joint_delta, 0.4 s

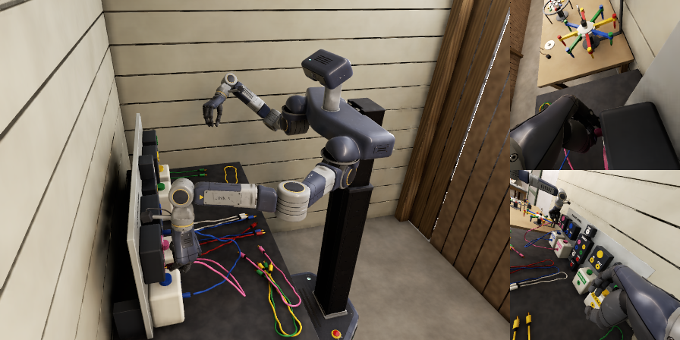R joints 86 73 -45 80 111 -98 -38, 407 -426 335, 13 33 -94, 76 58 30, 24, tips 15 27 124, 24 66 125, 6 67 126, -10 40 66, -21 39 59. L joints 35 97 -91 45 82 -93 122, 646 356 235, 29 -36 -89, 27 -86 44, 1, tips 1 -38 123, 24 -53 127, 0 -54 127, -10 -42 60, -22 -40 54. Torso joints 604. Base. Camera 620 1152 1014, -22 -83 -51, -97 25 2

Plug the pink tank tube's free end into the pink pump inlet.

R495501498493498501498501t500500500i500500500m500500500r500500500l500500500 L462496500445497510480499t516472490i496517493m504518490r500500499l500500500 B500500500
